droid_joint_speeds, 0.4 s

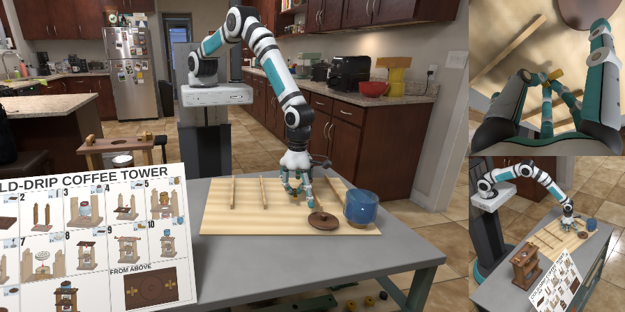R joints -21 60 79 0 41 123, 643 225 56, 0 1 -100, -22 -98 -1, 9, tips 0 -12 146, 96 -31 142, 7 11 146, -7 10 146, -97 -31 142. Torso joints 776. Base. Camera 1380 -133 502, -91 19 -37, 21 98 -2

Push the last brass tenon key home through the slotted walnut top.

[0.02, -0.04, 0.04, 0.00, 0.00, -0.06, 1.00, 0.000, 0.002, -0.001, -0.003, 0.002, 0.002, 0.000, 0.000, 0.000, 0.000, 0.000, 0.000, 0.019, 0.006, 0.011, 0.000, 0.000, 0.000, 0.000]
